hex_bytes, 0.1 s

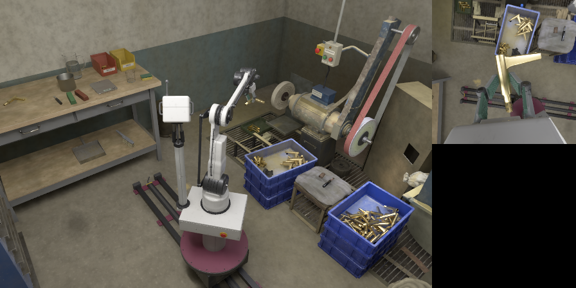R 259 1150 2066, 21 94 27, 80 0 -60, 25. Base. Camera 2179, 0 60 80, 100 -1 0

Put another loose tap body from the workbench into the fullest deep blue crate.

800800800800800800FFF74770873B
